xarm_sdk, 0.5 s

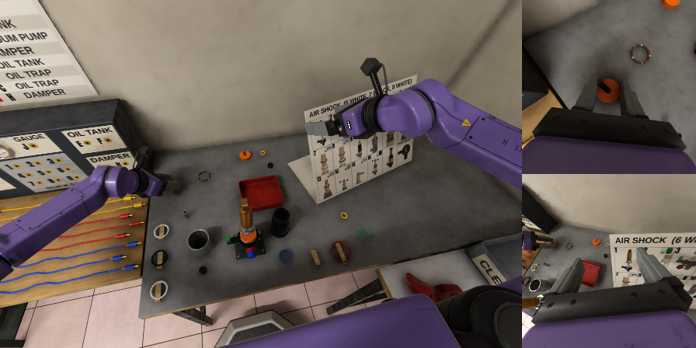R 517 -266 288, 71 34 -62, 43 -90 0, 94. L 617 178 26, 44 -46 -77, -72 -69 0, 41. Base. Camera 123 -16 651, 59 -13 -80, -22 -98 0
right.set_servo_cartesian([517.1, -266.1, 288.1, -179.7, -52.0, 25.0])
right.set_gripper_position(850)
left.set_servo_cartesian([616.6, 178.1, 26.5, -179.8, -39.9, -46.4])
left.set_gripper_position(374)
base.move(0.0, 0.0, 0.0)

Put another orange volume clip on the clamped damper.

right.set_servo_cartesian([517.1, -266.2, 288.1, -179.7, -52.0, 25.0])
left.set_servo_cartesian([615.1, 179.2, 19.6, -179.8, -39.9, -46.4])
left.set_gripper_position(320)
